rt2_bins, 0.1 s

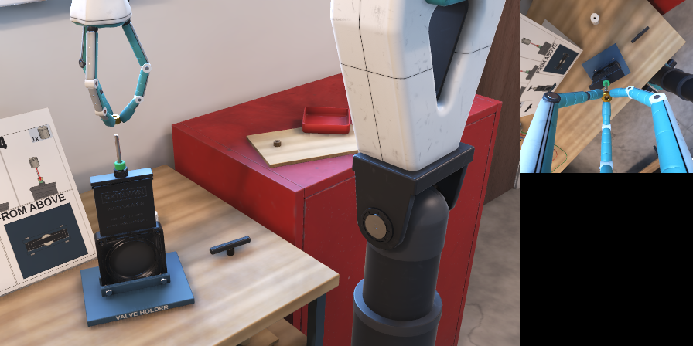R 430 167 335, 0 0 -100, -100 -9 0, 13, tips 0 -12 199, 11 7 199, -11 7 199. Camera -363 602 691, 65 -61 -46, -69 -73 -1

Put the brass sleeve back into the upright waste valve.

0 128 128 125 128 128 124 255 128 128 128 128 128 128 128 128 128
